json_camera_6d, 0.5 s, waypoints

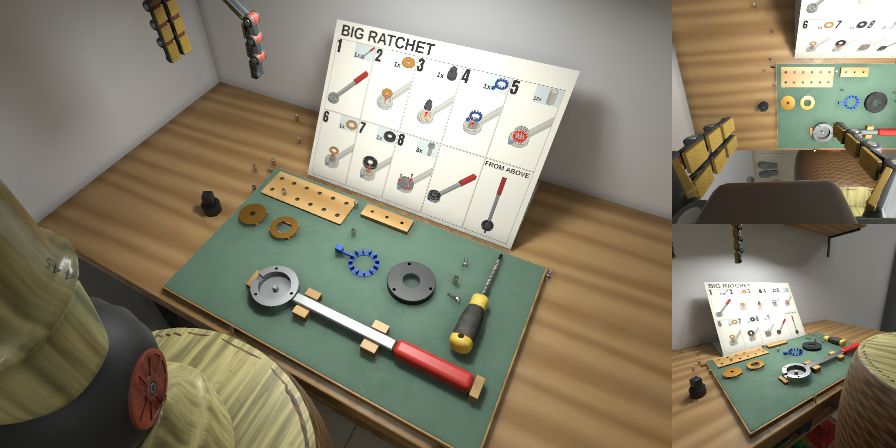R -172 -231 678, 6 66 75, 88 32 -35, 132. Camera 654, -6 -66 -75
{"arm": {"position": [-0.172, -0.231, 0.678], "rotation": [0.473, -0.679, 0.561, 0.879, 0.321, -0.352], "gripper": 0.132}}

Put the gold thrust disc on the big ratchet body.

{"arm": {"position": [-0.171, -0.199, 0.705], "rotation": [0.223, -0.740, 0.635, 0.973, 0.129, -0.192], "gripper": 0.092}}
